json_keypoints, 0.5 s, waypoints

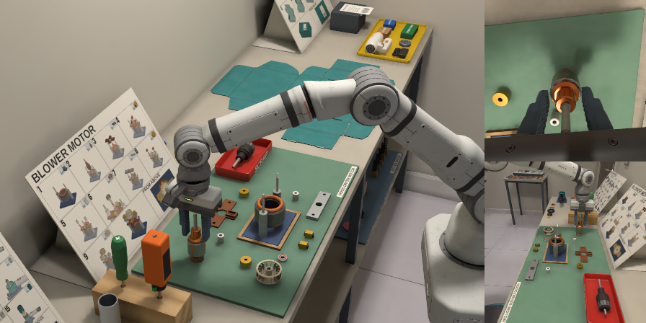R 698 177 88, 0 0 -100, 97 -26 0, 38. Camera 421 1345 1067, 12 -82 -55, -99 -14 0
{"arm": {"points": [697.3, 177.2, 208.1, 669.5, 184.5, 88.0, 725.6, 169.4, 88.2]}}

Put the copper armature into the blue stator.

{"arm": {"points": [697.4, 177.2, 208.1, 687.9, 179.6, 88.1, 707.3, 174.3, 88.1]}}
